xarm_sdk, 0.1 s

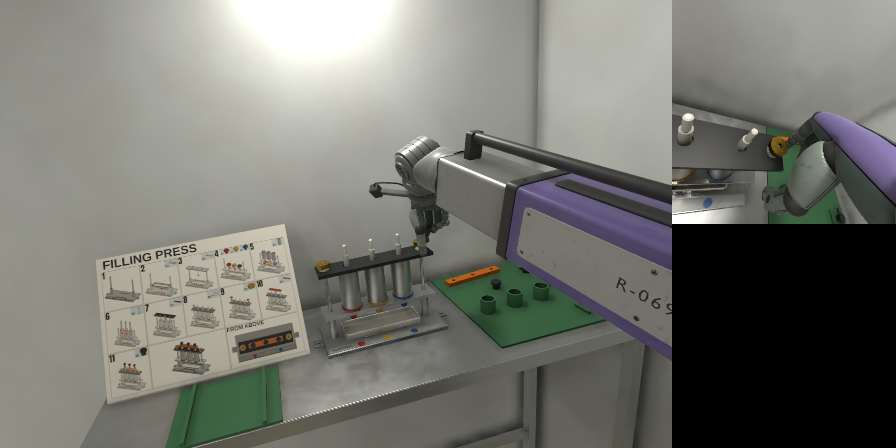R 731 83 1062, 0 0 -100, 89 -46 0, 34, tips 15 12 122, 15 86 123, 6 36 86, -9 31 79, -18 32 70. Base. Camera 8 356 1366, 95 -12 -29, -16 -98 -14
arm.set_servo_cartesian([731.1, 82.8, 1061.9, 179.8, 0.1, 62.4])
arm.set_gripper_position(308)
arm.move_thumb(14.9, 12.4, 122.0)
arm.move_index(14.6, 86.1, 122.5)
arm.move_middle(6.0, 36.3, 86.5)
arm.move_ring(-8.6, 31.2, 78.6)
arm.move_little(-17.9, 32.0, 70.2)
base.move(0.0, 0.0, 0.0)

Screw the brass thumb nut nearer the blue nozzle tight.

arm.set_servo_cartesian([714.8, 88.3, 1061.8, 179.9, 0.1, 62.4])
arm.set_gripper_position(288)
arm.move_thumb(15.2, 12.7, 121.6)
arm.move_index(14.7, 81.4, 122.6)
arm.move_ring(-8.6, 31.1, 77.9)
arm.move_little(-17.7, 32.2, 71.0)
base.move(-0.1, -0.1, 0.0)
